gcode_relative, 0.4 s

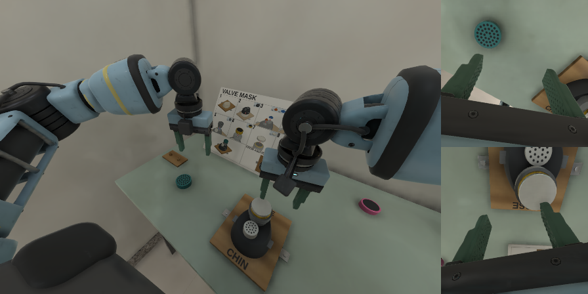R 463 10 144, 0 0 -100, -11 99 0, 64. L 503 278 169, 0 0 -100, 23 -97 0, 77. Base. Camera 215 40 448, 71 37 -60, 46 -89 0

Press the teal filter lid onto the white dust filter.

T1 G91 G1 X39.7 Y-69.6 Z17.4 A-0.1 B0.4 C0.0 S63.6
T2 G91 G1 X-14.0 Y38.9 Z-79.1
